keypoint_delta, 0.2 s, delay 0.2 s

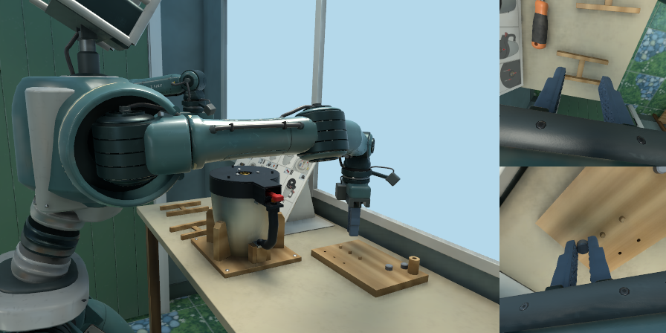R 256 360 953, 0 100 0, -5 0 -100, 15. L -163 222 1222, -1 100 1, -89 0 -45, 43. Base. Camera 1207, 0 21 98, 100 -1 0

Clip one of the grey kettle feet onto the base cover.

R439415518498500485500500514 L500500500 B500500500
